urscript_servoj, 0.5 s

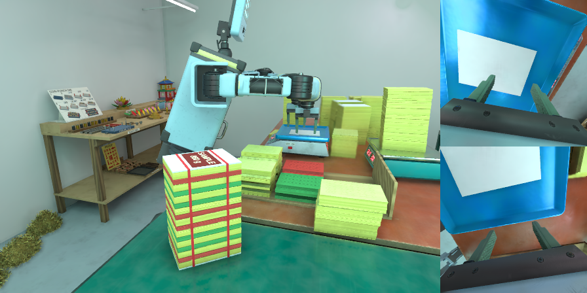R joints 110 9 -95 82 -92 86 0, 502 3 147, 1 -3 -100, 96 -28 1, 76. L joints 114 36 -101 102 -91 81 -41, 494 167 147, 1 2 -100, -96 28 -1, 76. Torso joints 445. Base. Camera 92 -1389 464, -2 96 -27, 100 2 -2
servoj([1.9182, 0.1571, -1.6603, 1.4334, -1.6092, 1.5012, -0.0074]) # right
rq_move(78) # right
servoj([1.9963, 0.6320, -1.7613, 1.7759, -1.5952, 1.4166, -0.7122]) # left
rq_move(79) # left
set_torso([0.445])
set_base([0.000, 0.000, 0.0000])

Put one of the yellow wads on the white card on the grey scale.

servoj([1.9455, 0.5096, -1.6562, 1.9216, -1.6179, 1.5182, 0.0977]) # right
servoj([2.0171, 0.4351, -1.7367, 1.9331, -1.5781, 1.4381, -0.3311]) # left
set_base([0.000, 0.000, 0.0001])
